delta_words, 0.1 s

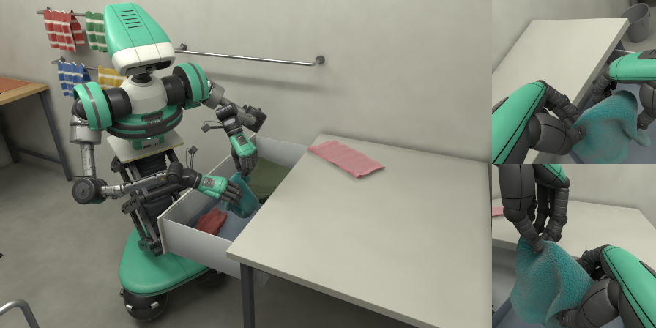R -79 758 1109, 47 78 40, 84 -26 -48, 50, tips 15 14 124, 21 79 125, 4 79 126, -12 80 122, -27 82 109. L -40 695 1150, -1 100 1, -57 -1 82, 3, tips 18 -40 123, 20 -59 126, 4 -56 125, -13 -51 122, -27 -53 110. Base. Camera 976, -2 50 87, 100 4 0

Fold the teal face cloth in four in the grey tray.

R left 1 open 6t500496500i500504500m500504500r500504500l500504500 L right 0 close 3t500478490i500516494m501506497r500500500l500500500 B500500500
